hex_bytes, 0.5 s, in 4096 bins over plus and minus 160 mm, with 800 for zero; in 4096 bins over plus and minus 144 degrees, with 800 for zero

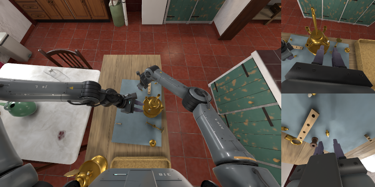R 5 768 365, -16 97 17, -71 0 -71, 35. L 2 551 124, 70 71 -6, -9 1 -100, 29. Base. Head 0 69. Camera 853, 0 93 36, 100 0 0

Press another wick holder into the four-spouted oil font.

8267F7919800800800A0A800800800800800800B21800800800800800
